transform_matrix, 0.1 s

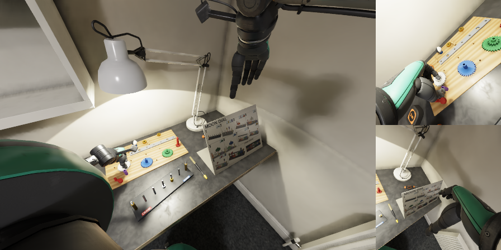R 488 86 523, 0 0 -100, 100 0 0, 96, tips 15 -12 123, 21 106 124, 4 106 125, -13 107 122, -28 104 102. L 278 518 115, 0 -1 -100, -66 -75 1, 16, tips 15 -26 124, 15 -69 126, 7 -44 74, -10 -40 66, -22 -40 59. Base. Camera 94 41 671, 69 38 -62, 47 -88 -2
right matrix: 0.000 1.000 -0.002 0.488 1.000 0.000 -0.001 0.086 -0.001 -0.002 -1.000 0.523; gripper: 0.096; thumb: 0.015 -0.012 0.123; index: 0.021 0.106 0.124; middle: 0.004 0.106 0.125; ring: -0.013 0.107 0.122; little: -0.028 0.104 0.102
left matrix: 0.752 -0.660 0.002 0.278 -0.660 -0.752 -0.009 0.518 0.008 0.006 -1.000 0.115; gripper: 0.016; thumb: 0.015 -0.026 0.124; index: 0.015 -0.069 0.126; middle: 0.007 -0.044 0.074; ring: -0.010 -0.040 0.066; little: -0.022 -0.040 0.059
base: 0.000 0.000 0.000

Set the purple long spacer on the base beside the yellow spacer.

right matrix: 0.000 1.000 -0.002 0.489 1.000 0.000 -0.001 0.086 -0.001 -0.002 -1.000 0.524
left matrix: 0.754 -0.657 -0.007 0.265 -0.657 -0.754 -0.001 0.542 -0.005 0.005 -1.000 0.093; index: 0.015 -0.069 0.125; little: -0.021 -0.040 0.059
